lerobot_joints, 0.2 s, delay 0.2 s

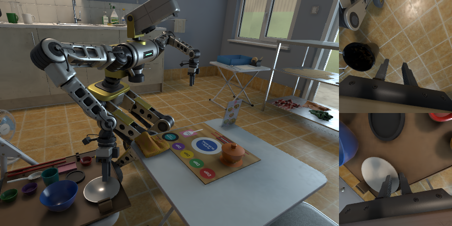R joints 36 106 -95 123 34 -42 31, 186 -517 458, 13 -32 -94, -34 88 -34, 22. L joints 47 105 -62 131 89 -73 29, 265 399 597, 0 0 -100, 0 100 0, 36. Torso joints 88. Base. Camera 605 -1009 1012, -31 86 -41, 93 35 4
{"right_j1.pos": 36.4, "right_j2.pos": 106.3, "right_j3.pos": -94.8, "right_j4.pos": 122.8, "right_j5.pos": 34.4, "right_j6.pos": -42.5, "right_j7.pos": 31.1, "right_grip.pos": 20, "left_j1.pos": 47.3, "left_j2.pos": 104.8, "left_j3.pos": -61.6, "left_j4.pos": 130.7, "left_j5.pos": 89.0, "left_j6.pos": -73.4, "left_j7.pos": 28.6, "left_grip.pos": 33, "t1.pos": 87.9, "forward.pos": 0.0, "left.pos": 0.0, "turn_left.pos": 0.0}

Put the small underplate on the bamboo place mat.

{"right_j1.pos": 36.4, "right_j2.pos": 106.3, "right_j3.pos": -94.7, "right_j4.pos": 122.7, "right_j5.pos": 34.3, "right_j6.pos": -42.5, "right_j7.pos": 31.2, "right_grip.pos": 0, "left_j1.pos": 47.3, "left_j2.pos": 104.8, "left_j3.pos": -61.6, "left_j4.pos": 130.7, "left_j5.pos": 89.0, "left_j6.pos": -73.4, "left_j7.pos": 28.6, "left_grip.pos": 33, "t1.pos": 87.8, "forward.pos": -0.1, "left.pos": 0.0, "turn_left.pos": 0.0}
